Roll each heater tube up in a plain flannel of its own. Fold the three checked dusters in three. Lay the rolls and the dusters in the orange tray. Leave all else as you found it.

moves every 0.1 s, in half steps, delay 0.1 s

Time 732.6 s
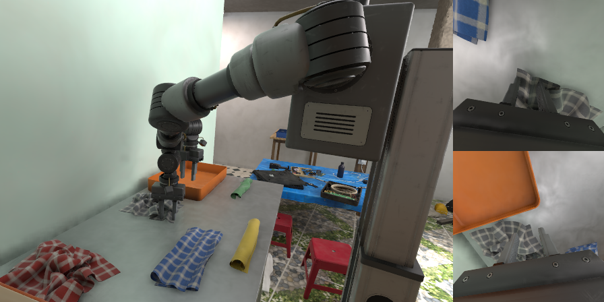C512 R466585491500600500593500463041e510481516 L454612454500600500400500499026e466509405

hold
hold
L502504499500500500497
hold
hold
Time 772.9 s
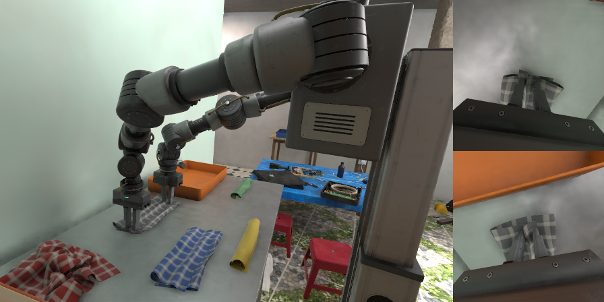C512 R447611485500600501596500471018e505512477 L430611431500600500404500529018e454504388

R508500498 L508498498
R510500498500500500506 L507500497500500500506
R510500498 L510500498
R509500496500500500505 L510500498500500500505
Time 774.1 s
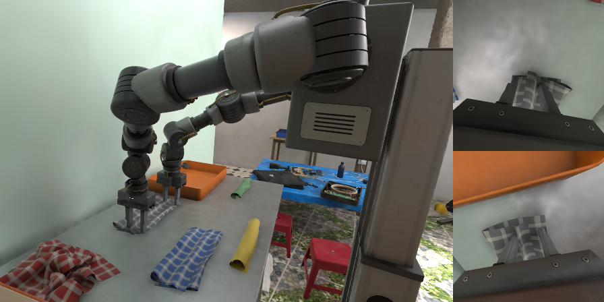C512 R451611484500600501596500471041e504508486 L435611430500600500404500529041e453503385

R502490499 L502488499
R500478500 L502478499
R500466500e499480525 L500466500
R501460502 L499462498
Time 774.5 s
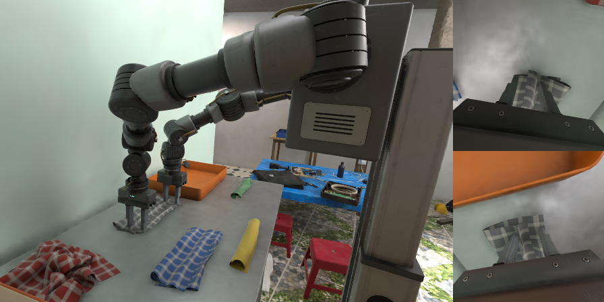C512 R451607484500600501596501471041e504504490 L435607430500600500404500529041e451500384

R501464502 L499466498
R500474500 L502474499
R502486499 L502486499
hold
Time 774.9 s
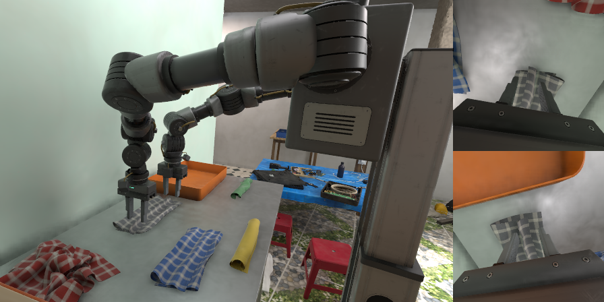C512 R451601484500600501596501471041e504500494 L435601430500600500404500529041e450496382

R500500500
hold
R500500500498500501495 L500500500500500500495
R498496501 L498496501
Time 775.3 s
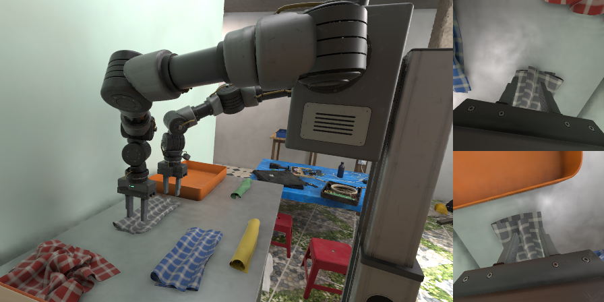C512 R451601484500600501596500471041e504500494 L435601430500600500404500529041e450496382

R494492501499500498493 L495492503500500500493
R490486502499500498495 L489486505499500498495
R486482502499500498494 L486482504501500497494
R485480505 L486480504
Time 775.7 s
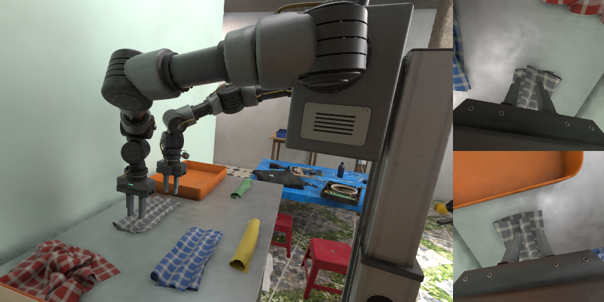C512 R449599484500600500596500471026e503499491 L433599431500600500404501529026e450495383

R486480502501500497494 L487480506499500498495
R489482501 L489482505
R492488502 L491488504
L496494502
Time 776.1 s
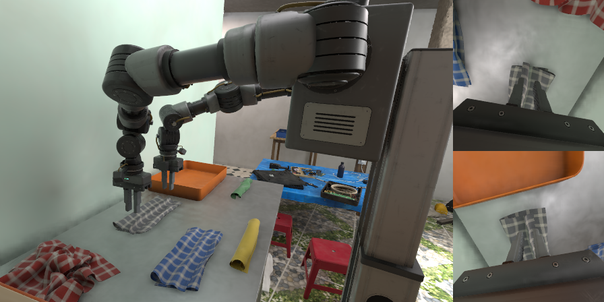C512 R447595485502600500596498471020e502498487 L431595432502600500404502529021e450493384

hold
hold
hold
R500504500 L499504498
R500518500e500518500 L499518498e501512502
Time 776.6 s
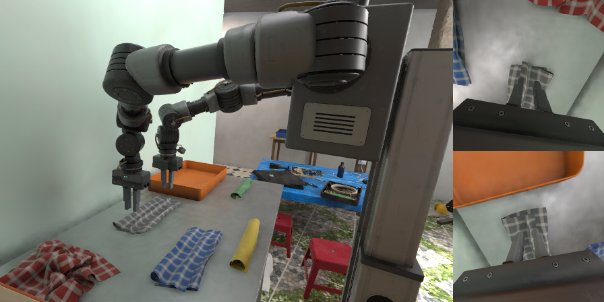C512 R446595485502600500596498471020e502498486 L430594432501600500404502529021e450493384

R500534500e500534504 L500534500e499530503
R500544500e500542504 L501544502e500542500
R498538501e501538502 L499540503e500540500
R498526501e500528500 L500526500e500528500
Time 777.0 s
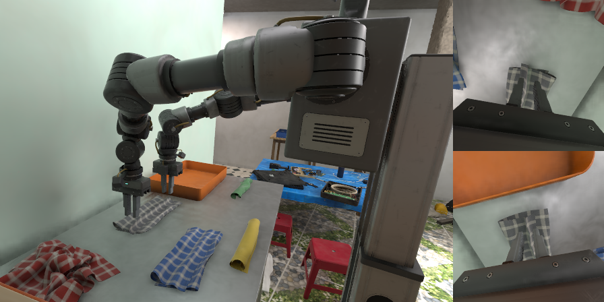C512 R446602485502600500596498471020e502506486 L430602432501600500404502529021e450500385

Re501514497 L502510499
R502500499
hold
hold
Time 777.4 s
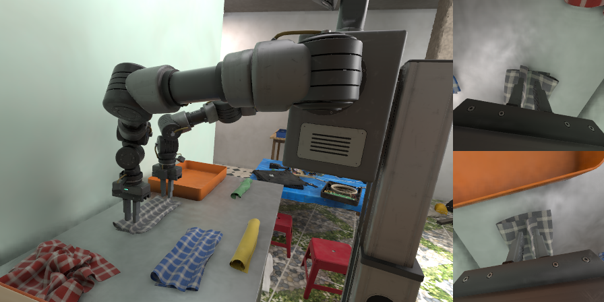C512 R446604485502600500596499471020e502508486 L430604432501600500404501529021e450502384

hold
hold
L500500500
R501500502 L500500500
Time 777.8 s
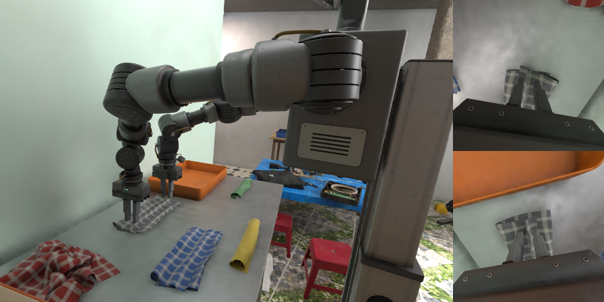C512 R446604485502600500596498471020e502508486 L430605432501600500404502529021e450502385

R501502502498500501500 L500502500
hold
R500504500 L500502500
R500504500 L501502502
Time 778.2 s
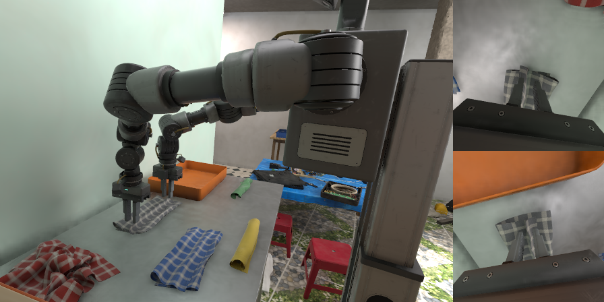C512 R446605485501600499596499471020e502508487 L430605432501600500404502529021e450502385

R500506500 L500506500
R500512500 L500512500
R500520500 L500520500
R500526500 L500524500
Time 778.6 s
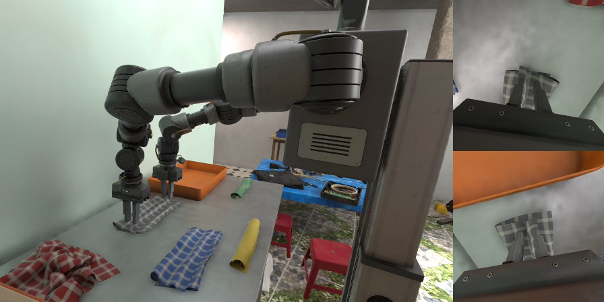C512 R446607485501600499596498471020e502511485 L430607432502600500404502529021e451504386

R500526500 L500526500
R502520499 L500520500
R499510498 L500512500
R500508500 L500508500
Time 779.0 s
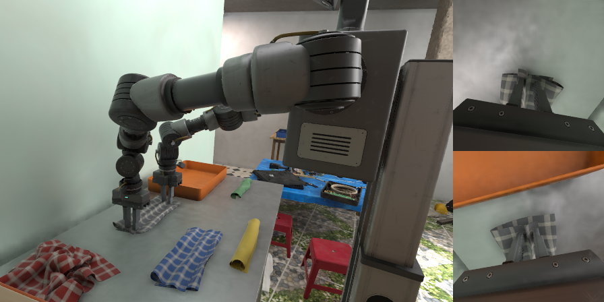C512 R446611485501600499596498471020e503515481 L430612432502600500404502529021e452508387

R500508500 L500508500
hold
R500508500499500498505 L500508500499500498504
hold
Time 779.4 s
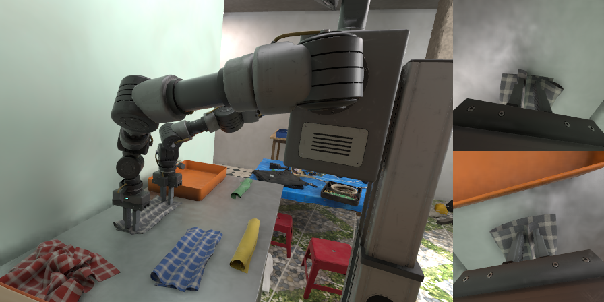C512 R446612485501600499596499470020e503517479 L430612432501600500404501529021e452508387

hold
hold
R500508500500500500506 L500508500500500500506
R502508499
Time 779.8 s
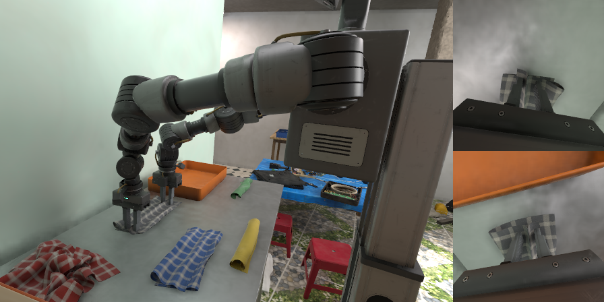C512 R446612485501600499596498470030e503517478 L430612432502600500404502529030e452508387

R502508499499498498505 L500508500499500498505
R504508500 L504508498
R506508499497500499506 L505508497499500498506
R508508498 L507508497
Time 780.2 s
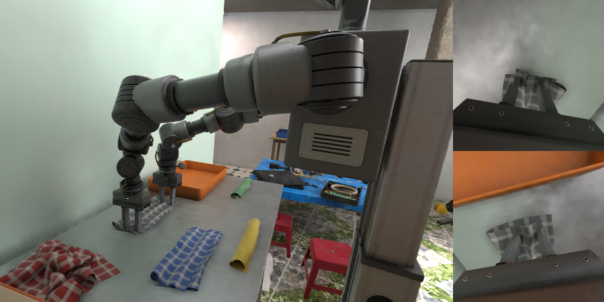C512 R447612485501600500596498471040e503516480 L431612432502600499404502529040e452508387

R510510498499500498505 L505508497500500500505
R512508497 L510508498
R512508497499500498505 L509508496499500498505
R514508496 L509508496
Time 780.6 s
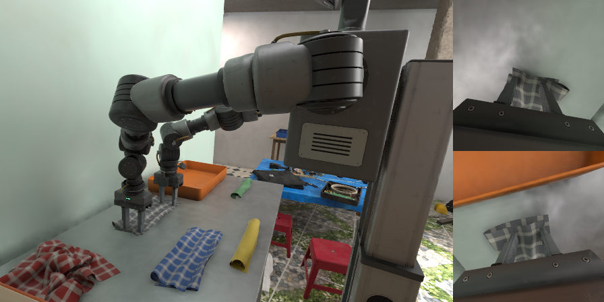C512 R448612485501600500596499471045e503515483 L432612432501600500404501529045e451508386

R512508497499500498505 L508508498499502498505
R510508498 L508508498
R508508498 L505508497
L505508497
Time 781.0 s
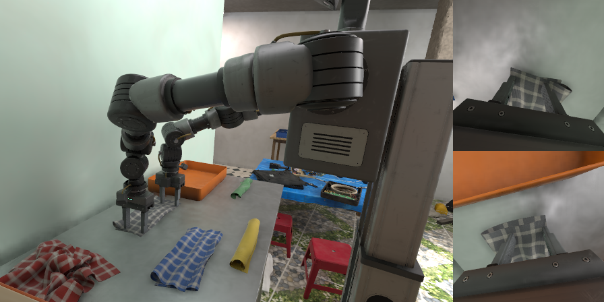C512 R449612484500600500596500471055e503513488 L433612431501600500404501530055e451507385

R506508499 L505508497
R506506499 L505506497
L504504498
R504500500 L502498499
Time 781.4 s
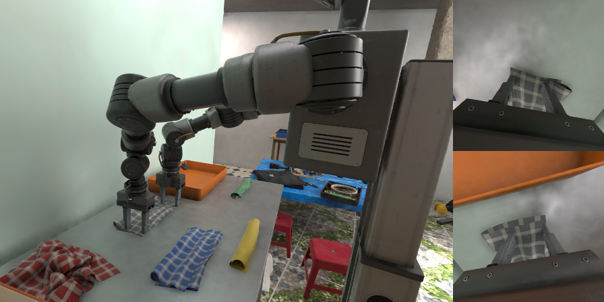C512 R450612484501600500596499471055e503513489 L434612431501600500404501530055e451507384

R504490500 L502490499
R504478500 L502478499
R502468499498500501500 L500468500500500500500
R502464499499500503500 L500464500501500502500
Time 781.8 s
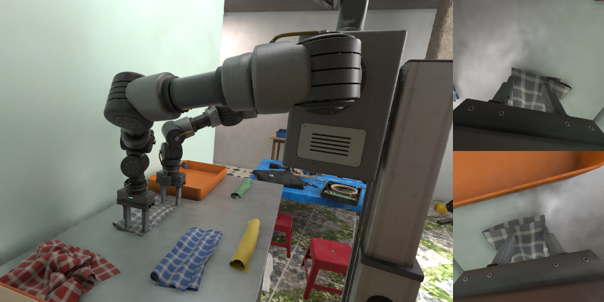C512 R450610484501600499596498471055e503511491 L434610431502600499404502530055e450506383

R501464502501500502500 L502466499
R501472502 L500472500
R500482500 L500482500
R502492499500500500500 L500492500
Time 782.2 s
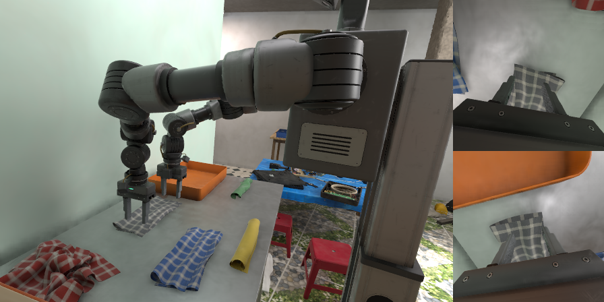C512 R450603484500600500596500471055e504505497 L434603431501600500404501530055e448501381

R500496500 L499498498501500502500
hold
L500500500
hold
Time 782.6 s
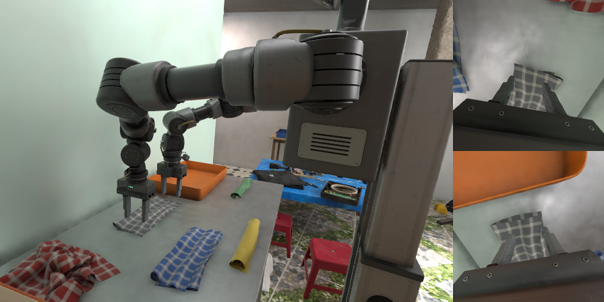C512 R450601484500600500596500471055e504504497 L434602431500600500404500530055e448500380

R499500498500502500500 L499500503
R500500496500506500500 L497498504500502500500
R498498492500512500500 L494496505500504500500
R497494488500516500496 L490494507500506500496
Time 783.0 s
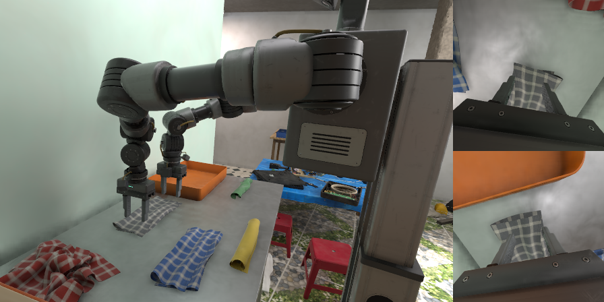C512 R450601483500600500594500466055e504505497 L433601431500600500405500531055e448500381

R497492484500522500500 L489494510500508500500
R496492482500526500500 L485492511500512500500
R495492480500530500500 L483492515500512500500
R496492478500532500500 L483490515500512500500
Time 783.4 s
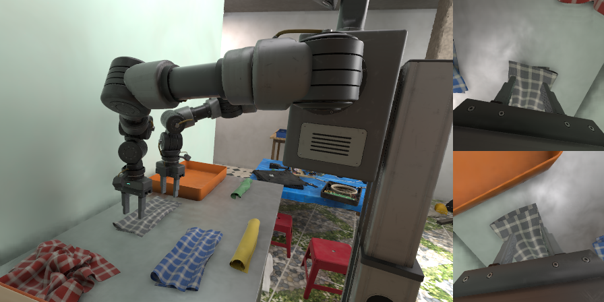C512 R449600479500600500586500449051e503505494 L430600434500600500408500538051e449499385

R495490476500534500500 L481490516500514500500
R495490476500534500495 L481490516500514500495
R495490476500534500500 L481490516500514500500
R495490476500536500500 L479490517500514500500
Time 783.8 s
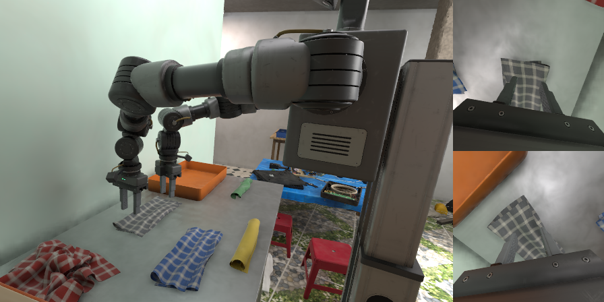C512 R448598474500600500571500430046e502505491 L426598437501600500412501547046e451498390

R493490477500536500500 L479490517500514500500
R493490477500532500500 L481490516501514502500
R496490478500530500500 L484490512501512502500
R497490479500528500495e495490485 L485492511500510500495
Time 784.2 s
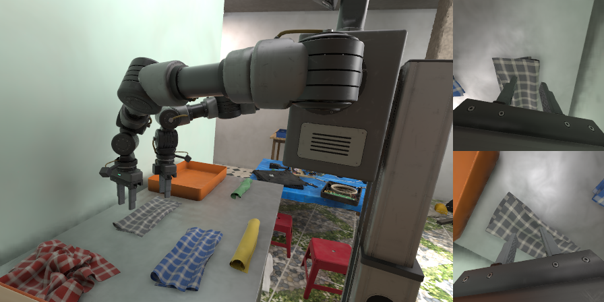C512 R447596470500600500554500416046e501506487 L422596440500600500417500555046e453498394

R497492484500524500500e496490486 L485492511498510501500
R497494488500518500500e497492488 L489494510500508500500
R498498492500514500500e498496492 L493496508500506500500
R499498494500508500500e497494495 L495498504
